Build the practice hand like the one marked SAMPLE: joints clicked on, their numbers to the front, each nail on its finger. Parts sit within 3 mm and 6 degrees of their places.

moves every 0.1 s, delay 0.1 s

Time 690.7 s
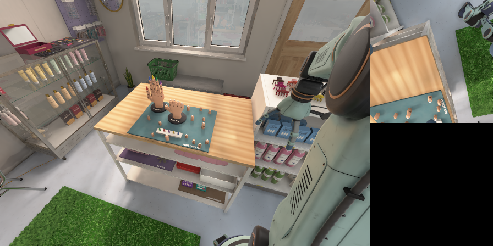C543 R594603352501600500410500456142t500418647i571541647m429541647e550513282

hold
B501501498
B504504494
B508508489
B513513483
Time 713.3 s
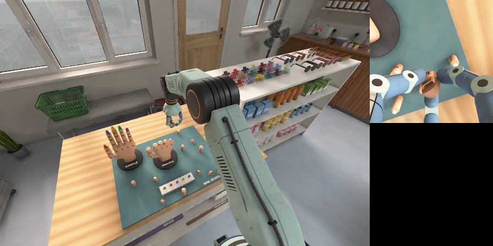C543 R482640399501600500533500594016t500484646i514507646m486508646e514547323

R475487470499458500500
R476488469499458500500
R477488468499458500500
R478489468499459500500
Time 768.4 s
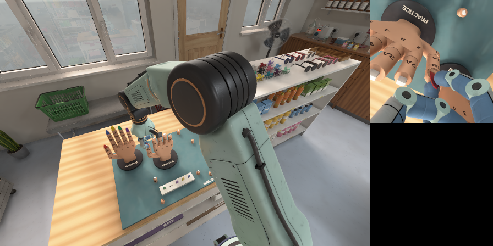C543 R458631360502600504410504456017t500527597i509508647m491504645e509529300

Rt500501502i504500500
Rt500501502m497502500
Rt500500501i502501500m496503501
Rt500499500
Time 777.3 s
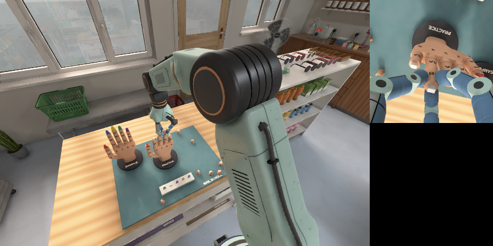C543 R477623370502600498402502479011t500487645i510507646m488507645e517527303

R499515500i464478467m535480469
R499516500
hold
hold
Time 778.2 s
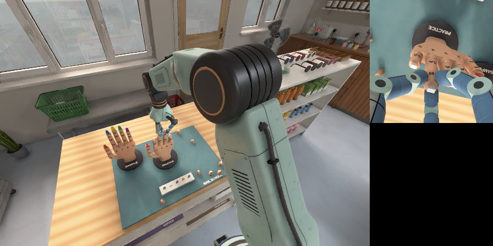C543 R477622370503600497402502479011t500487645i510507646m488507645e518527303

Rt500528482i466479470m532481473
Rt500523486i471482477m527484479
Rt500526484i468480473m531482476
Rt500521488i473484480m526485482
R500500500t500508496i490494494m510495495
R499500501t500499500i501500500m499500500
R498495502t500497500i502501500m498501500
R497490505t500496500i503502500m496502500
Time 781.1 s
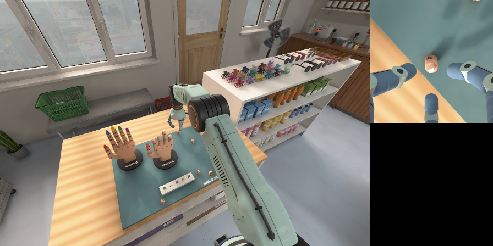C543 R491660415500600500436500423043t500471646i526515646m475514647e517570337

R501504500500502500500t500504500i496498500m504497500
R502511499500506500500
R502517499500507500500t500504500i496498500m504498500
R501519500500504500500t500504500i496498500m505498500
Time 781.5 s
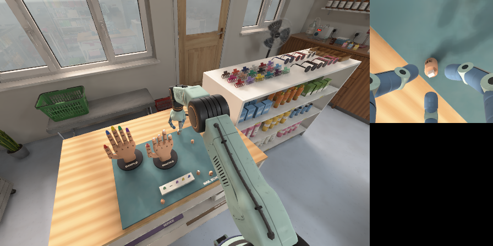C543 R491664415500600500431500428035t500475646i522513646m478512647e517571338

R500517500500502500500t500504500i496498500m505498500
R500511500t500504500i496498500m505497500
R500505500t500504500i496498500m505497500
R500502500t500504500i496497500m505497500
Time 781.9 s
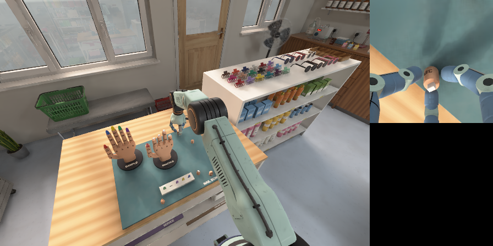C543 R491669415500600500430500429024t500480646i518511646m484509647e517574339

Rt500504500i496497500m505497500
Rt500504500i496497500m505497500
Rt500502500i498499500m501499499
Rt500505497i492496496m508495495
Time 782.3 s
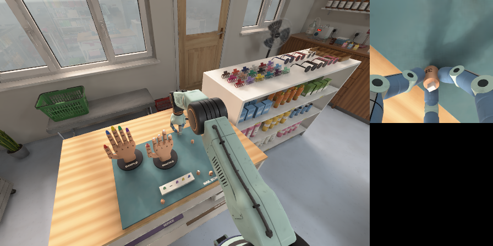C543 R491669415500600500430500429017t500483647i515509647m487507648e517574339

Rt500512494i484491491m516491490
R498495500t500516491i479488486m521488486
R495485499
R487476495500503500500
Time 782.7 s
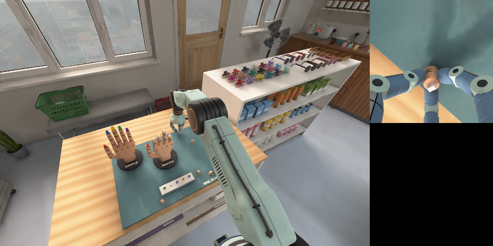C543 R490666415500600500430500429014t500484645i514508646m489506646e516572338

R477469490500508500500
R470464485500516500500
R468461481500526500500
R470461477500533500500
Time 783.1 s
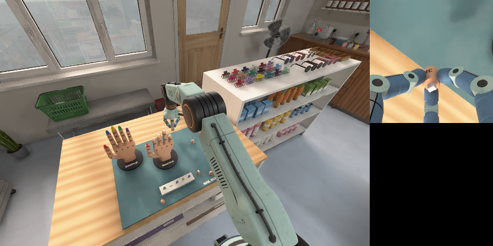C543 R479652409500600501415500447014t500485645i514508646m489506646e512563332

R472460473499536500500
R476459469499537500500
R481460466499537500500
R487460463499537500500
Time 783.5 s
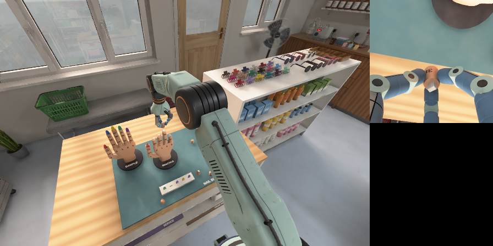C543 R468634396500600501400500499014t500485645i514508646m489506646e509549322

R493461461499537500500
R499463460499535500500
R504466459499530500500
R508471462499522500500
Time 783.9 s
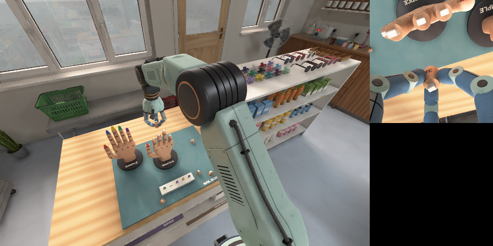C543 R467618379500600501412499548013t500484645i513509646m490506646e513533308

R511477467499512499500i481486487m519490488
R510486475499505499500
R507496485i482484486m517494490
R504502493
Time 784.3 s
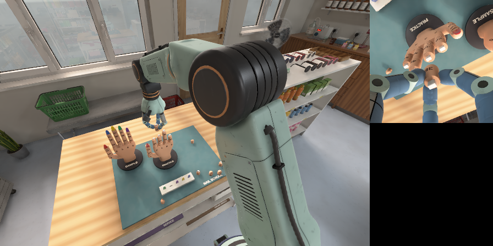C543 R471612368501600501418500558012t500484646i513510646m491504645e518525299

hold
Ri482483486m516495490
hold
hold
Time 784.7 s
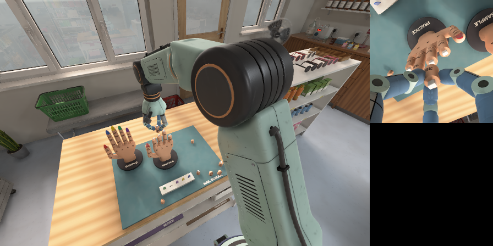C543 R471612367501600500418500558012t500484645i514509646m491504644e518525298

R500505501498499501500i482482486m516496491
R500510502497498502500t500510495i488485491m510499496
R501512503498498502500
R501512502499499501500t500511495i486485490m509499496
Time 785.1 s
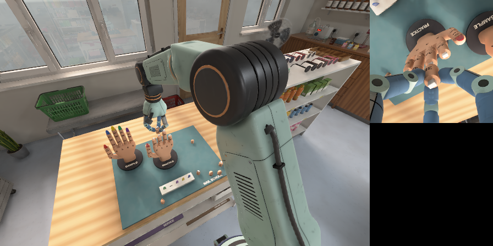C543 R471616368499600497417500556013t500484646i515508646m492505645e518526300

R501511501
R500510500
R499508500
R500507500i485485489m507499497
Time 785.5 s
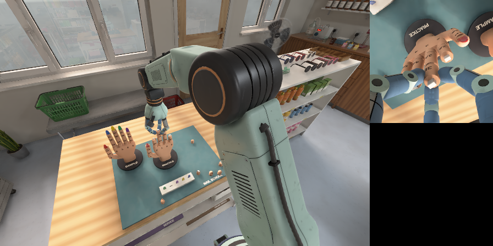C543 R471619368498600497417500556013t500484646i515508646m492505644e517527302

R500507500t501513494i483484488m509498496
Rt501515492i483483487m512497494
Rt501517491i481482486m514496493
R500502499t501516491m514497493
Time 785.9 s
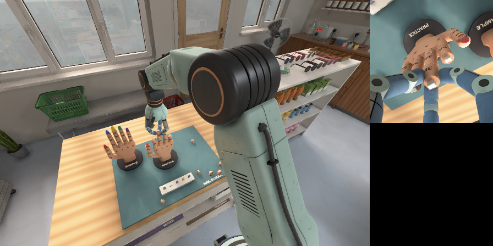C543 R471620368498600497417500556012t500484646i515508646m492504645e517527302

Rt501520489i476479481m518494490
R500502500499501500500t501528481i467474468m528488478
R500503500499503500500t501529480i465474466m529487477
R500505499t501529480
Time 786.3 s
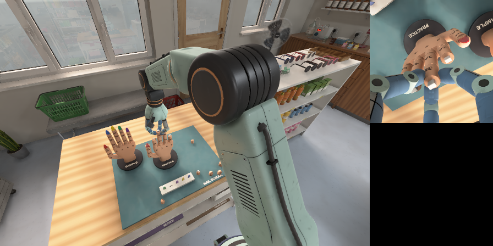C543 R471621368498600496418501558011t500485645i515509645m493504644e517527302

R500507499t501529481i466474468
R499510499
R499512499t501528482m527488479
R499513499t500527482i464479470m530482471
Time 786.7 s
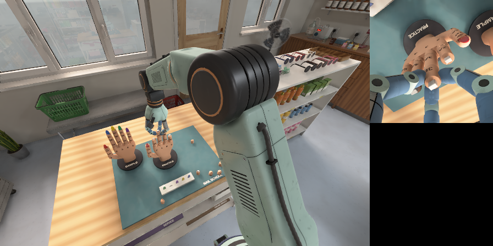C543 R471621369498600497419500558011t500486644i515509645m493504644e516528303

R499514499
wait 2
R499509499
R499504499
R499501500
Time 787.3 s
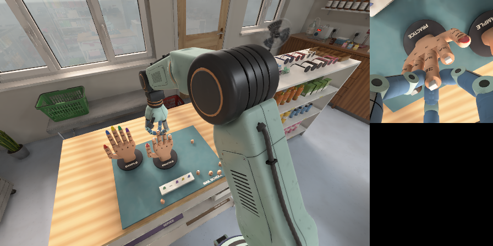C543 R471621368498600496418500558011t500486644i514510645m493504643e517527303

R499499499
R499499499
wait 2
R500500499t500515493i480488488m517490488
Rt500500499i499500500m501500500
R501493499t500498500i501501500m499501500
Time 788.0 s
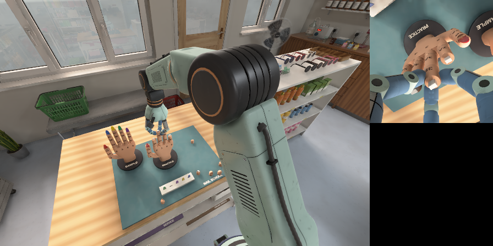C543 R471621368498600496418501558013t500484645i515510646m492505644e517527302

R503485497t500496500i503502500m497502500
R511483494t500489501i508504500m487507500
R521489490500498500500i510504500m485509501
R531499487501492500500t500493501i507502500m488507501
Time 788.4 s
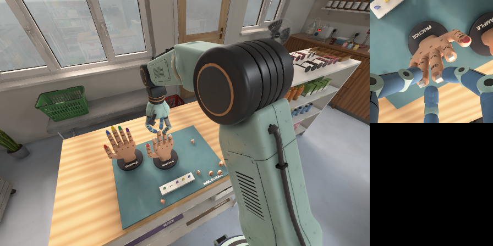C543 R476615366498600496418501557033t500475646i522514646m481511645e520524298

R539508485501486500500t500497501m494503501
R544514485501479500500m498501501
R546519487501473500500
R547522489501470500500
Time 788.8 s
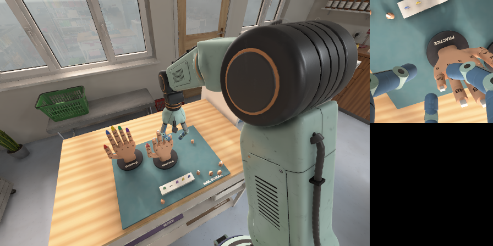C543 R494621359498600498405499530041t500472647i525514646m475514646e529518291

R546523491501469500500
R545524493501469500500
R545525495501469500500
R545527497502469499500
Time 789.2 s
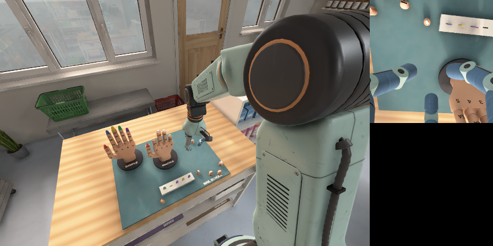C543 R514631356498600498401498484041t500472647i525514646m475514646e534517290

R544528498502469499500
R544529500501469499500
R543530502501470499500
R541532504501474499500
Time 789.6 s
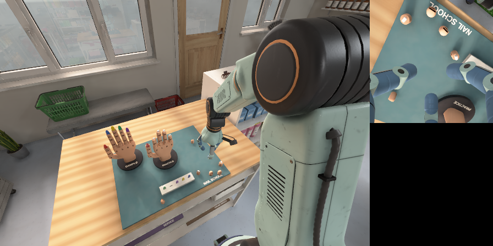C543 R533644356499600499418498442041t500472647i525514646m475514646e538519296

R538532504501480499500
R530530505501489499500
R520527504501496499500
R511521502
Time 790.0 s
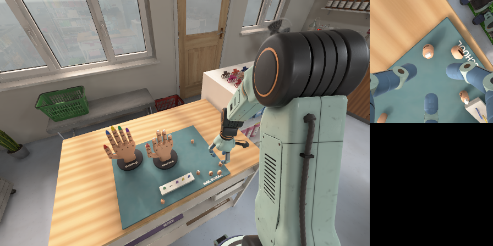C543 R546657358499600500431499428041t500472647i525514646m475514646e542524306

R504513501
R500506500
hold
hold
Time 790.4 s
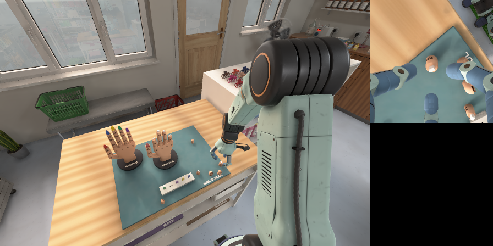C543 R548661358500600500431500428041t500472647i525514646m475514646e542526309

hold
R502508500500501500500t500505500i497498500m504498500
R503515499500502500500
R502518500500502500500t500505500i497498501m504498500
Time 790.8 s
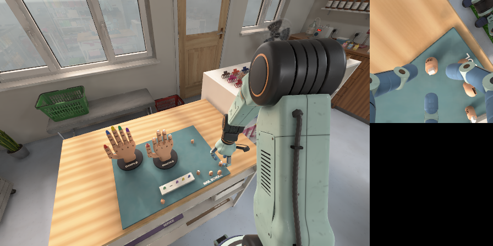C543 R548664358500600500430500429036t500475647i523513646m478513647e543528311

R501518500t500505500i497498500m504498500
R500514500t500505500i496498500m504498500
R500508500t500505500i496498500m504497500
R500503499t500505500i496498500m504497500
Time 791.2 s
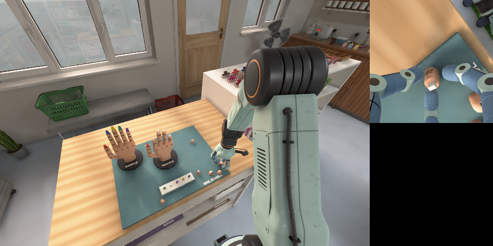C543 R548670358500600500429500429025t500481647i519511646m482510647e543531315

R500501499t500505500i496498500m504497500
Rt500505500i496498500m505498500
Rt500505500i496498500m505498500
Rt500501500i496497500m501500500
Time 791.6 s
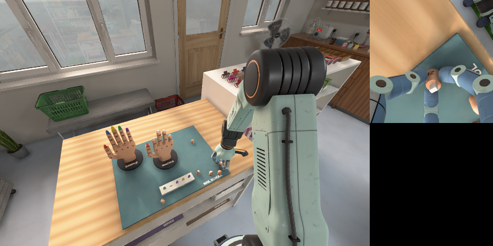C543 R548670358500600500429500429016t500487647i516509647m486508647e543531316

Rt500506497i492495496m508495496
R500499500t500512493i485491491m516490490
R497491501i485492491
R493481501500501500500
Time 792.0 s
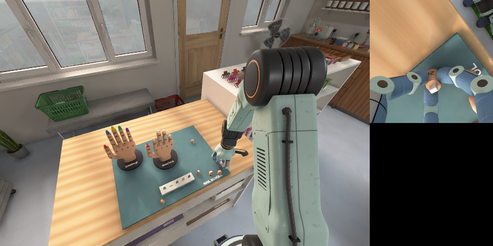C543 R548668358500600500429500429013t500488646i514508646m487507647e542530314

R483472501500502500500
R473466501500505500500m516492491
R467464502499511500500t500511494i485491491m517491490
R463463503499518500500t500512493i484491490m518491489
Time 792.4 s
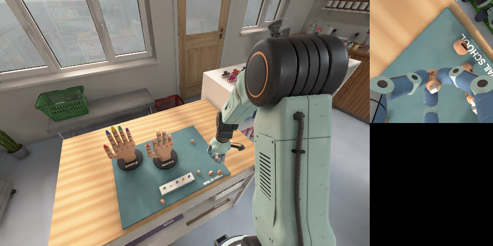C543 R538655358500600500423500436013t500488646i514508646m487507646e538524305

R461463504500523500500t500514493i482490489m520490488
R461464503500526501500t500515492i480489487m521489486
R460465503499527501500
R459465503499527500500
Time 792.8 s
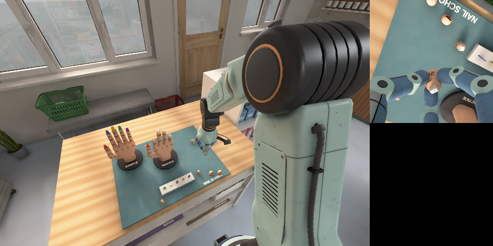C543 R521639360500600500405500468013t500488646i514508646m487507646e534519296

R458466503499527500500
R458467503500528501500
R458467504500528501500
R458468503499527500500
